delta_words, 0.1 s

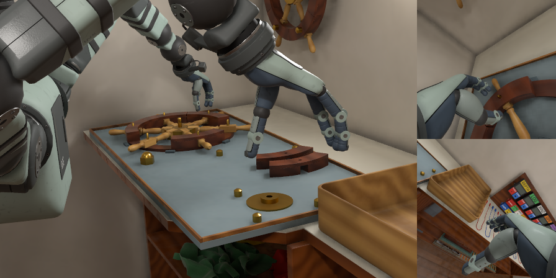R 85 197 660, 0 100 1, 98 0 20, 81, tips 13 -10 103, 18 89 104, 3 90 105, -11 90 102. L -39 365 1670, 5 100 -2, -50 0 -87, 43, tips 12 -11 105, 20 -67 106, 6 -67 106, -9 -35 50. Base. Camera 438, -2 27 96, 100 7 0

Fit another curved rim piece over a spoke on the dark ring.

R near 1 tipaway 0 L right 24 up 9 near 46 tipaway 1 cw 12 open 1t500500500i500500500m500500500r500501504 B500500500
